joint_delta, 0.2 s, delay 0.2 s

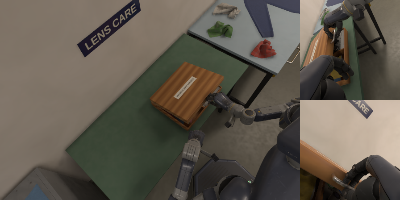R joints 84 49 -129 127 -39 -56 80, 460 -160 145, 65 3 -76, 76 4 65, 4, tips 15 37 125, 24 57 125, 6 56 125, -9 41 66, -21 39 60. L joints 60 53 -77 132 70 -85 -4, 324 89 170, 0 -1 -100, -42 91 0, 52, tips 15 -13 125, 24 -80 125, 6 -80 125, -10 -40 66, -21 -39 59. Torso joints 574. Base. Camera 193 391 1224, 42 -24 -87, -65 -75 -11

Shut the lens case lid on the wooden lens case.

R537487427459405517570498t500501500r500500500l500500500 L501499498500498501499501t500500500i500501500m500500500r500500500l499500500 T501 B500500500
